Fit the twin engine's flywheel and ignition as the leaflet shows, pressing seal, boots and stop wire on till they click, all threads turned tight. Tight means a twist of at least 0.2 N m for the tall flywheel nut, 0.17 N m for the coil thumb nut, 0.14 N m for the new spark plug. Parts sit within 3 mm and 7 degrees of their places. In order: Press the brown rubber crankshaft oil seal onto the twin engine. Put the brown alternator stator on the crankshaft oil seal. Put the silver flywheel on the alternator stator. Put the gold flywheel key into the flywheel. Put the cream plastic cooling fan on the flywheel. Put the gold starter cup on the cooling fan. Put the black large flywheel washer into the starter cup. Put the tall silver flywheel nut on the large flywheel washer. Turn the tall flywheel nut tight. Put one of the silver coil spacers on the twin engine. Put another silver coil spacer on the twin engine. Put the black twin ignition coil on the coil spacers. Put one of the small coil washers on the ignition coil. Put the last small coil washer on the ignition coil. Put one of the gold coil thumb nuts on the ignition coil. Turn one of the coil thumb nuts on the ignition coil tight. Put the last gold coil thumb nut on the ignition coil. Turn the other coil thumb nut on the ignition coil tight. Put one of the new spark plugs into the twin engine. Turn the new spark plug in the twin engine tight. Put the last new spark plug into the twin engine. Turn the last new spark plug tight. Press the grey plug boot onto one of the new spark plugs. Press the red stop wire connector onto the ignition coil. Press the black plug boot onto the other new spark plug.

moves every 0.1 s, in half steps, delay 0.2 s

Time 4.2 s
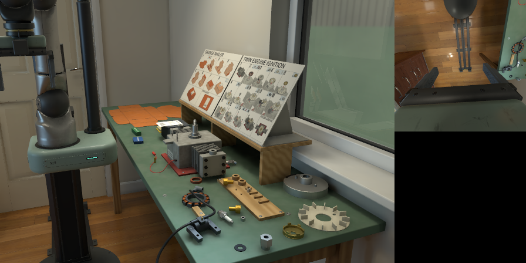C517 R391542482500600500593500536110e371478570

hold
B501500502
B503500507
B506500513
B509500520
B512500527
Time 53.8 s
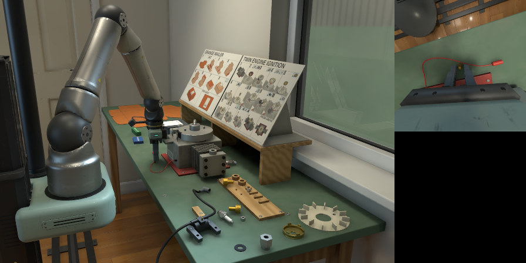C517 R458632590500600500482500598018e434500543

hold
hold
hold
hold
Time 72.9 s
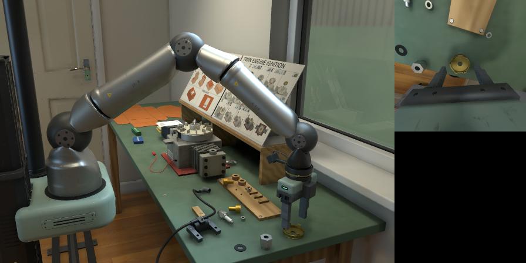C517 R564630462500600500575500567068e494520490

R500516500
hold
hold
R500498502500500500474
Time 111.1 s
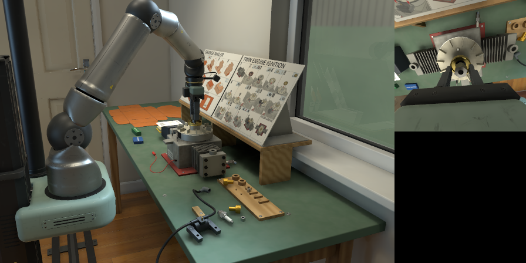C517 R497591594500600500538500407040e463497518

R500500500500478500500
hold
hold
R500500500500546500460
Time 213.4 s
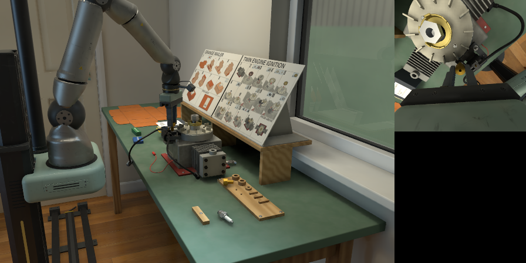C517 R475598593500600500454500411023e423481546

R500498498500608500500
R500498498500608500500
R500498498500608500500
R500498498500608500500
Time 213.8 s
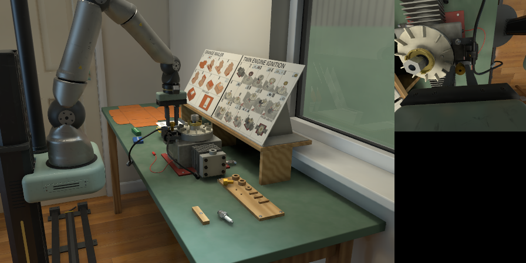C517 R475598593500600500404500473023e421481548

R500498498500608500500
R500498498500606500500
R500498498500606500500
R500498498500608500500
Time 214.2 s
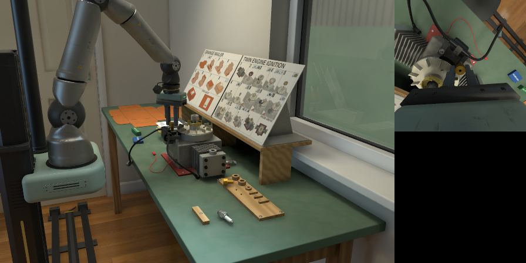C517 R475598593500600500415500553023e420481550

R498498498500608500500
R498498498500608500500
R498498498500608500500
R498498498500608500500
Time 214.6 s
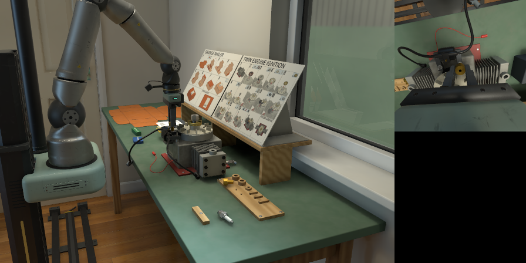C517 R475598593500600500480500598023e419481552

R498498498500608500500
R498498500500608500500
R498498500500608500500
R498498500500608500500
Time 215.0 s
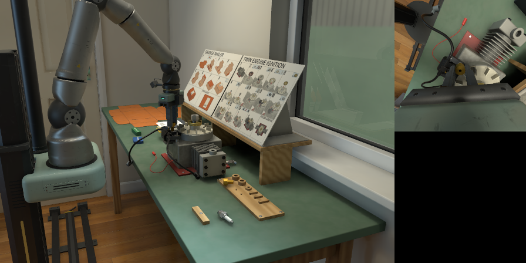C517 R475598593500600500559500581023e418481554

R500498500500608500500
R500498500500606500500
R500498500500608500500
R500498500500600500500
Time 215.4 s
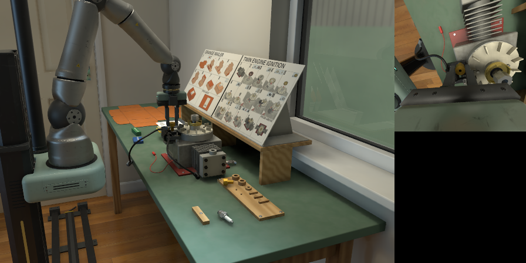C517 R475598593500600500599500512023e417481555

R500498500500562500500
hold
hold
hold
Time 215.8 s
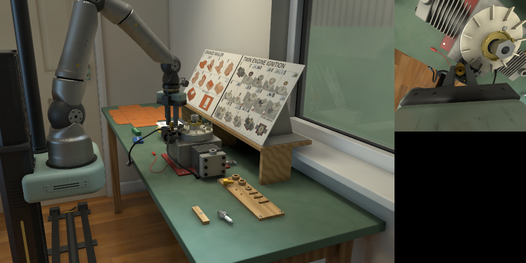C517 R475598593500600500585500447023e415481557

hold
hold
R500496500
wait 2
R500496500500452500511
R500496500500402500500
R500496500500386500500
R500500500500384500500
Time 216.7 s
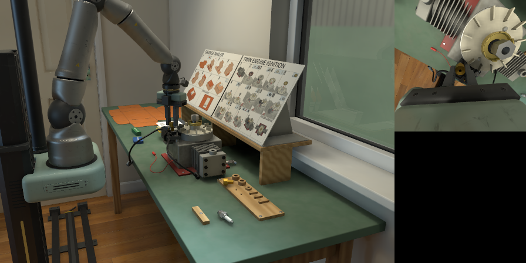C517 R475598593500600500591500459029e416481557

R500500500500384500500
R500500498500384500500
R500500500500384502500
R500500500500384502500
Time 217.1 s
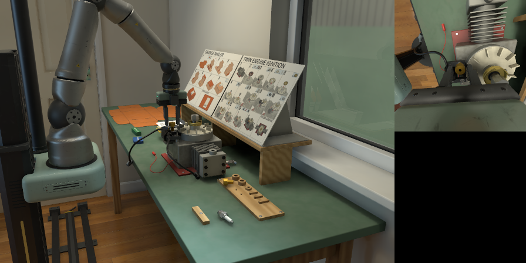C517 R475597593500600500590500544034e417481554

R500500500500384500500
R498500500500384500500
R498500500500384500500
R500500500500384500500
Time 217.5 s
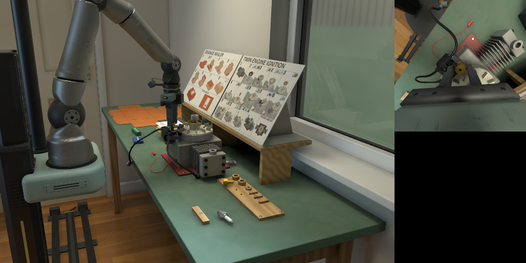C517 R475597593500600500522500597034e418481553

R500500500500384500500
R500500500500384500500
R500500500500384500500
R500500500500384500500
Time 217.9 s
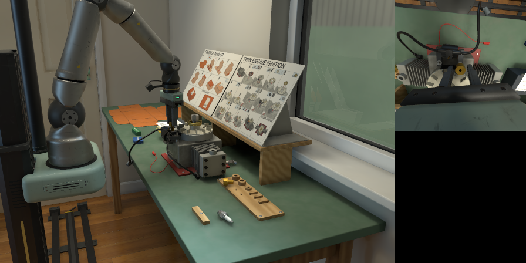C517 R475597593500600500439500579034e419481551

R500500500500384500500
R500500500500384500500
R500500500500384500500
R502500500500384500500
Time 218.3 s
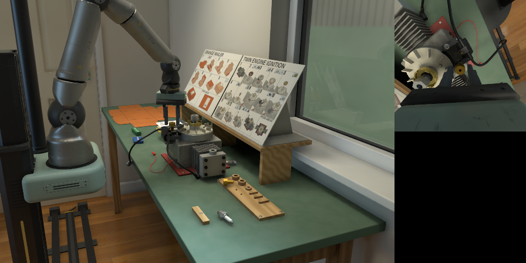C517 R475597593500600500400500503034e420481549

R500500500500384500500
R500500500500384500500
R500500500500384500500
R500500500500384500500
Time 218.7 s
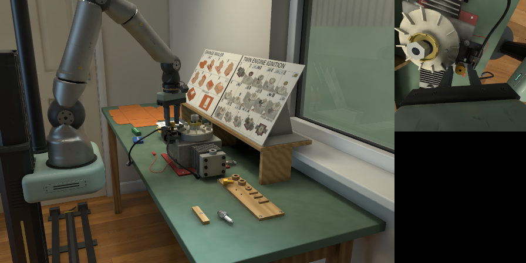C517 R475597593500600500435500424034e422481547

R500500500500384500500
R500500500500392500500
R500500500502432500500
hold
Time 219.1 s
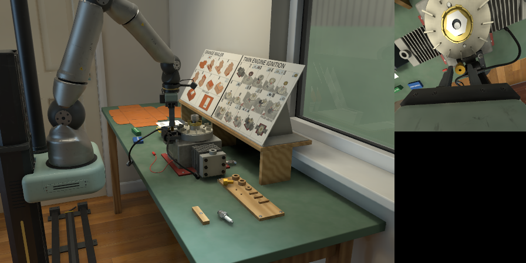C517 R475597593500600500518500402034e424482545

R500500500500498500500
hold
R500500500500508500466
R500500500500546500500
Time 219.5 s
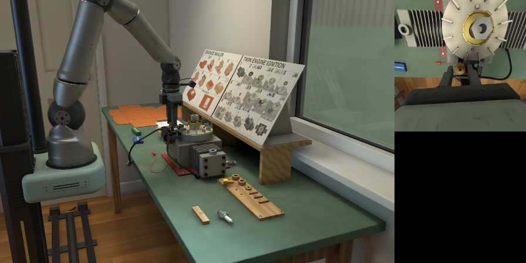C517 R475597593500600500546500411034e424482544

R500500500500588500500
R500500498500608500500
R500500498500610500500
R500500498500610500500
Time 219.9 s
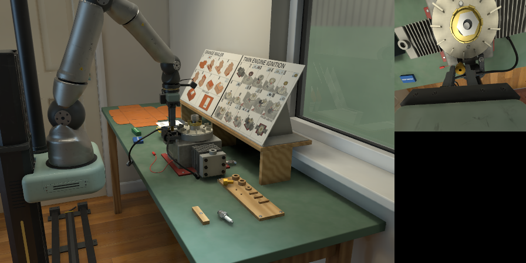C517 R475597593500600500513500401024e424482545

R500500498500610500500
R500500498500610500500
R500500498500610500500
R500500498500610500500
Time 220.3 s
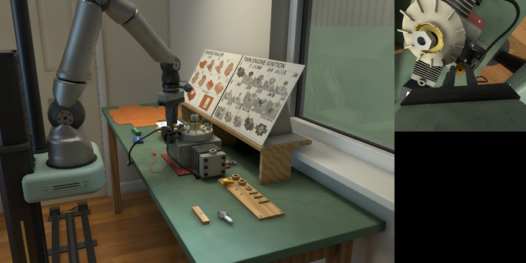C517 R475597593500600500435500424024e422481547

R500500498500610500500
R500500498500610500500
R500500498500610500500
R500500498500610500500
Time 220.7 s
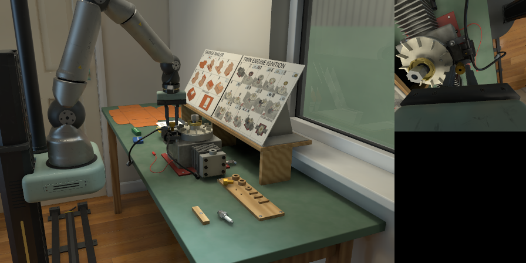C517 R475597593500600500400500497024e420481549

R500500498500610500500
R500500498500608500500
R500500498500610500500
R500500498500610500500
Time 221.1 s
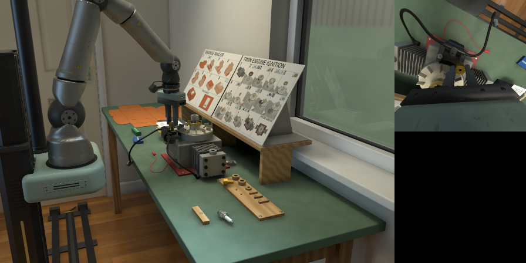C517 R475597593500600500431500573024e419481551

R500500498500610500500
R500500498500610500500
R500500498500610500500
R500500498500610500500
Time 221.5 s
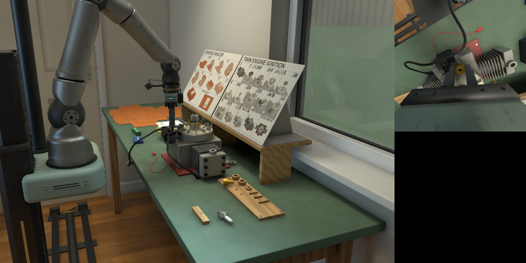C517 R475598593500600500508500600024e418481553

R500498498500610500500
R500498500500610500500
R500498500500610500500
R500498500500608500500
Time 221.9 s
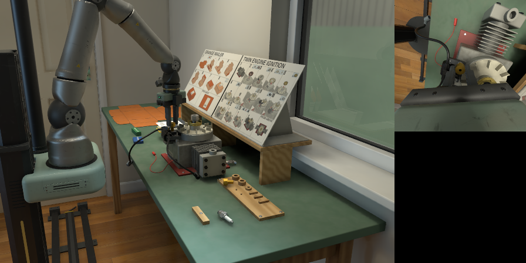C517 R475598593500600500579500561024e417481554

R500498500500610500500
R500498500500610500500
R500498500500602500500
R500498500500564500500
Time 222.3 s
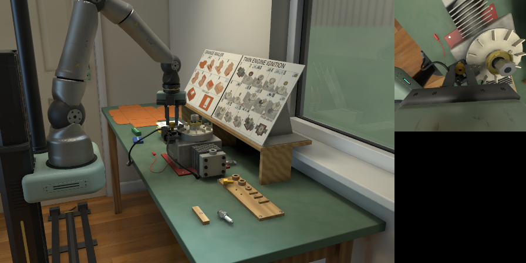C517 R475598593500600500598500482024e416481556

hold
hold
R500498500500500500500
hold
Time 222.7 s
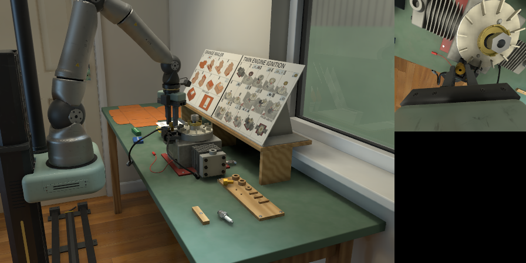C517 R475598593500600500578500438024e415481557

R500498500500492500510
R500498500500454500500
R500498500500412500500
R500500498500394500500
R500500498500390500500
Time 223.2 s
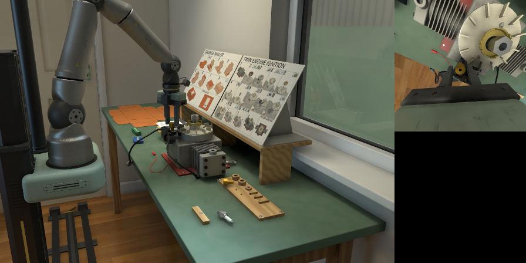C517 R475597593500600500587500450034e415481557

R500500500500390500500
R500502500500390500500
R500500500500390500500
R500500500500390500500
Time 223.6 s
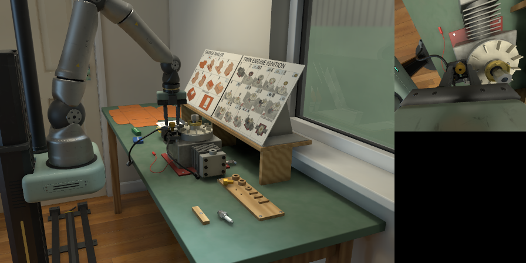C517 R475597593500600500596500529034e416481555

R500500500500390500500
R500500500500390500500
R500500500500392500500
R500500500500392500500
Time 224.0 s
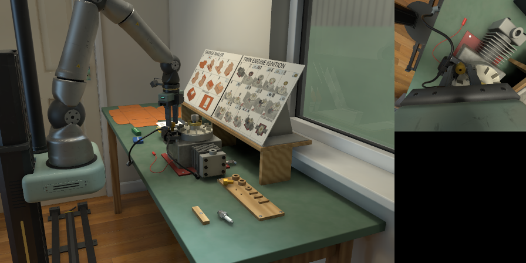C517 R475597593500600500542500591034e418481553

R500500500500390500500
R500500500500390500500
R500500500498390500500
R500500500498390500500
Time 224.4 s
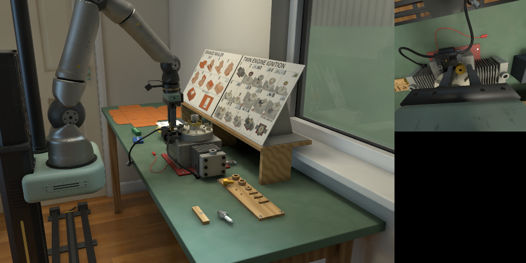C517 R475597592500600500461500592034e419481551

R500500500500390500500
R500500500500390500500
R500500500500390500500
R500500500500390500500
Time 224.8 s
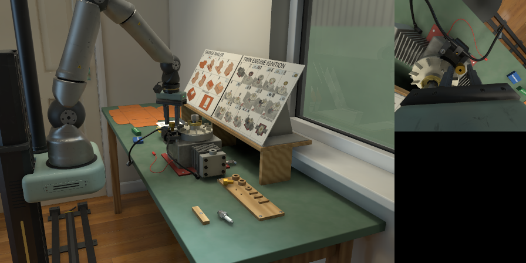C517 R475597593500600500405500532034e420481550

R500500500500392500500
R500500500500392500500
R500500500500390500500
R500500500500390500500
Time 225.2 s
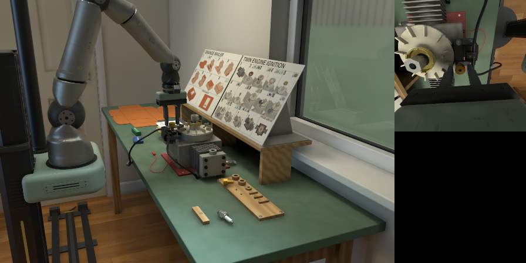C517 R475597592500600500413500451034e421481548

R500500500500390500500
R500500500500390500500
R500500500500390500500
R500500500500398500500
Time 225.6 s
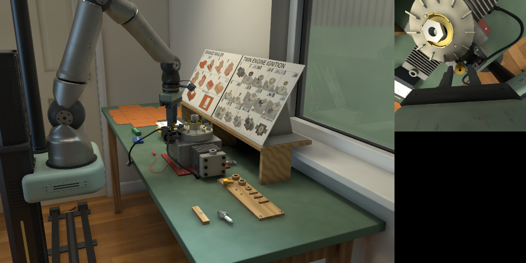C517 R475597593500600500478500403034e423481546

R500500500500436500500
hold
hold
hold
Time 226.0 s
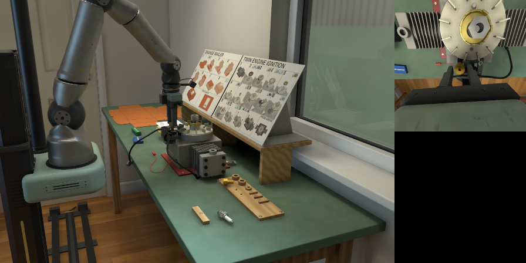C517 R475597592500600500545500411034e424482544

hold
hold
R500502500
hold
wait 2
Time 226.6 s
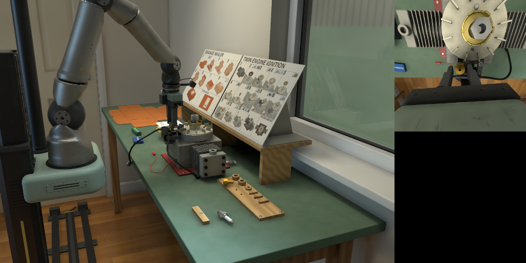C517 R475597593500600500546500411034e424482544

R500500500500544500466
R500500500500590500500
R500500500500608500500
R500500500500608500500
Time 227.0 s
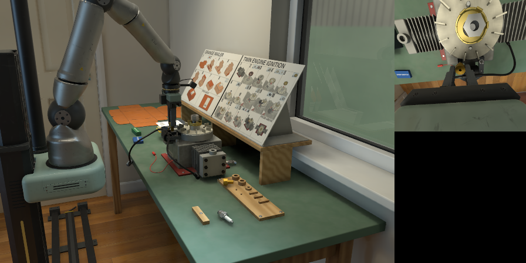C517 R475598593500600500524500403024e424482544

R500500498500608500500
R500500498500608500500
R500500498500608500500
R500500498500608500500
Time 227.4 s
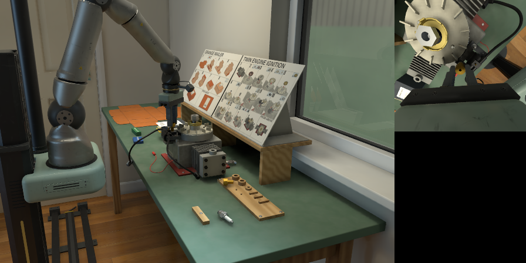C517 R475598593500600500445500416023e422481547

R500500498500608500500
R500500498500608500500
R500500498500608500500
R500500498500608500500
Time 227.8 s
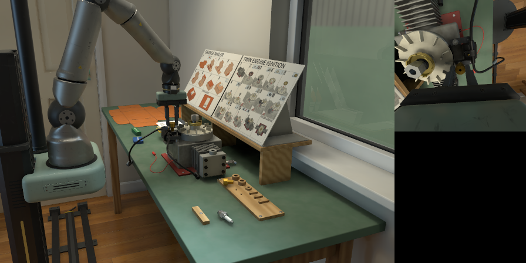C517 R475598593500600500401500483023e421481549

R500500498500608500500
R500500498500608500500
R500500498500606500500
R500498498500606500500
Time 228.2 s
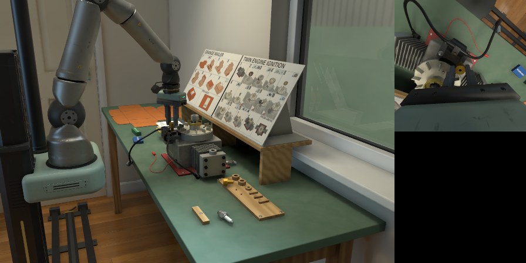C517 R475598593500600500421500561023e420481550

R500498498500608500500
R500498498500608500500
R500498498500608500500
R500498498500608500500
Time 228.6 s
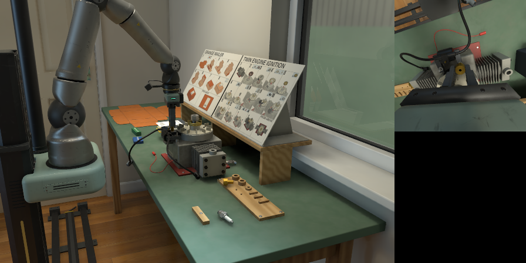C517 R475598593500600500491500600023e419481552

R500498498500608500500
R500498500500608500500
R500498500500608500500
R500498500500608500500
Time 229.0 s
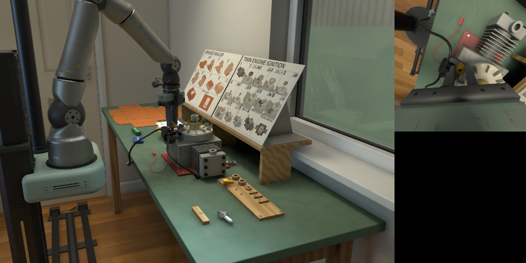C517 R475598593500600500567500575023e418481554

R500498500500608500500
R500498500500608500500
R500498500500608500500
R500498500500600500500
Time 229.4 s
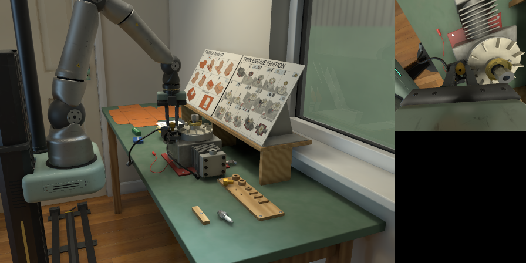C517 R475598593500600500600500502023e416481556

R500498500500562500500
hold
hold
R500498500500500500500
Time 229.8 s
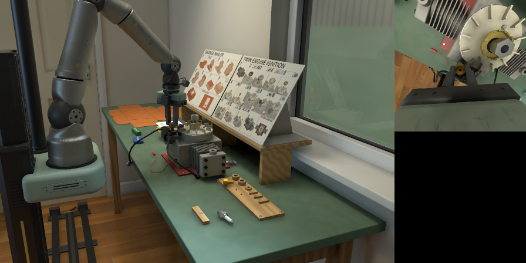C517 R475598593500600500584500446023e415481557

R500498500500492500510
R500498500500452500500
R500498500500408500500
R500500500500388500500
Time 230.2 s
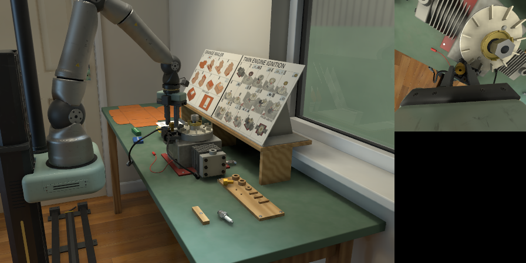C517 R475598593500600500588500453033e415481557

R500500498500384500500
R500500498500384500500
R500500500500384500500
R500500500500384500500
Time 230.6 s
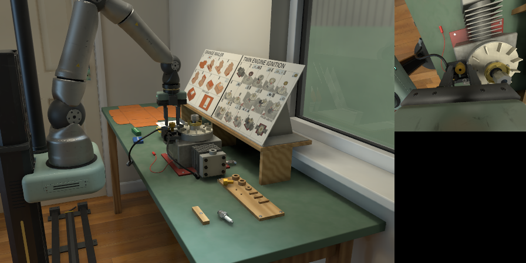C517 R475598592500600500594500534033e416481555

R500500500500384500500
R500500500500384500500
R500500500500384500500
R500500500500384500500
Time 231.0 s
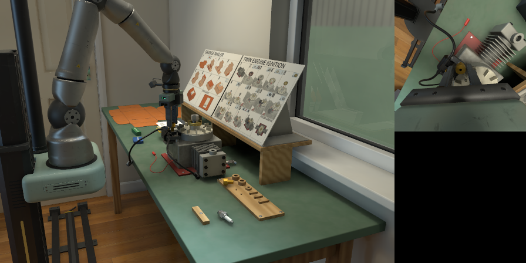C517 R475598592500600500533500594033e418481553

R500500500500384500500
R500500500498384500500
R500500500498384500500
R500500502500384500500
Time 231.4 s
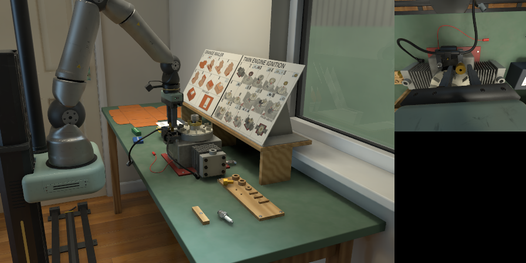C517 R475598592500600500448500585033e419481551

R500500500500384500500
R500500500500384500500
R500500500500384500500
R500500500500384500500
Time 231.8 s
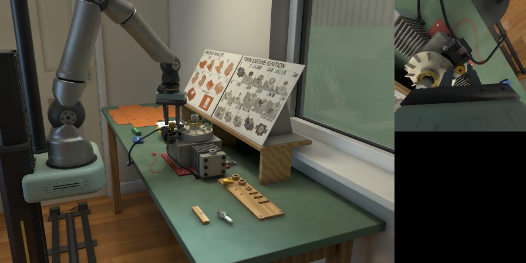C517 R475598593501600500401501514033e420481550

R500500500500384500500
R500500500500384500500
R500500500500384500500
R500500500500384500500
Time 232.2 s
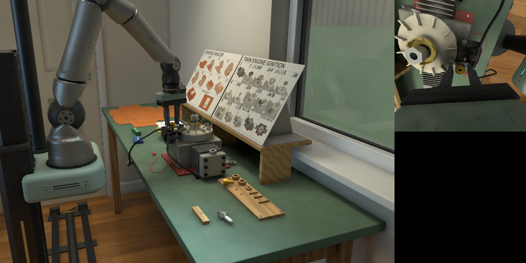C517 R475598593500600500427500432033e421481548

R500500500500384500500
R500500500500384500500
R500500500500392500500
R500500500500434500500
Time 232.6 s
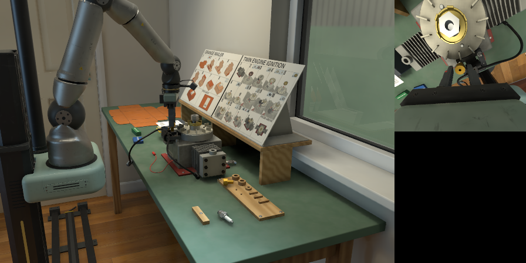C517 R475598593500600500507500400033e423482545

R500500500500478500500
hold
R500500500500500500500
R500500500500508500466
